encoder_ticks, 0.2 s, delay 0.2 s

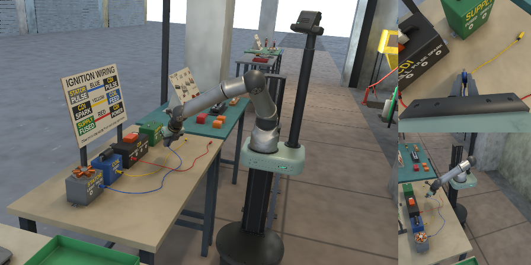R joints 5 47 -62 111 21 35 56, 271 -458 917, -31 -39 -87, -79 61 1, 11. Torso joints 496. Camera 1723 100 1585, -90 -25 -36, -29 96 6
2107,2582,1339,3311,2287,2444,2690,11,496

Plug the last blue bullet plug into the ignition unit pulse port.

2233,2520,1499,3277,2255,2310,2458,0,496
